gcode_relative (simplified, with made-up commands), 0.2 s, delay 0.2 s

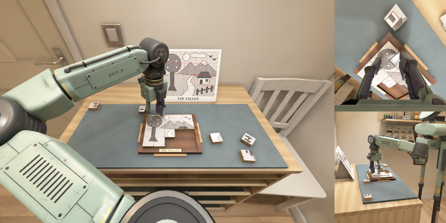R 620 52 75, -5 5 -100, 70 -71 -8, 46. Base. Head 0 45. Camera 237 0 467, 71 0 -70, 0 -100 0

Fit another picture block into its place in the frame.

G91 G1 X26.5 Y23.5 Z-2.3 A-0.5 B-1.3 C15.2 S46.0
